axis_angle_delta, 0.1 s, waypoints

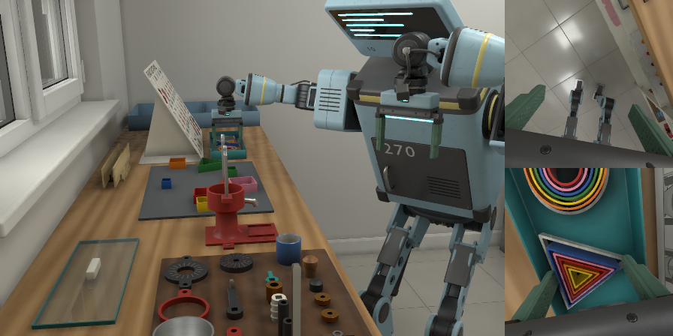R 41 -766 880, 0 0 -100, 70 -71 0, 85. L 421 99 1051, 0 0 -100, 0 -100 0, 110. Base. Camera 1476 542 1328, -74 -61 -28, -63 77 -2

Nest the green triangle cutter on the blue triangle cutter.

right position: 0.3 0.3 2.4; rotation: -0.81 -0.58 0.04 0.1
base: 0.0 0.0 0.0
